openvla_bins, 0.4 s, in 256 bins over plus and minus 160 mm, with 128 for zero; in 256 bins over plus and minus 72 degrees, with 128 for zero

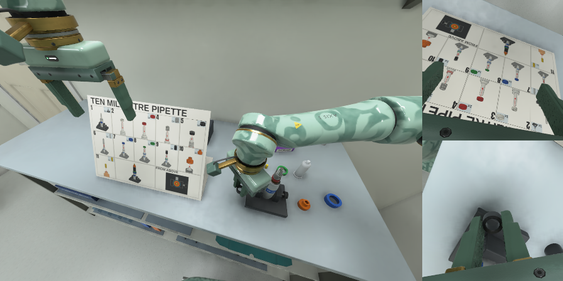R 86 139 412, 0 71 70, -48 -62 63, 22. L -228 -60 296, 0 71 70, -99 -8 8, 110. Base. Camera 485, 0 -71 -70

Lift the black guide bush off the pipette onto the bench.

106 169 163 128 132 133 0 128 128 128 128 128 128 255 128 128 128
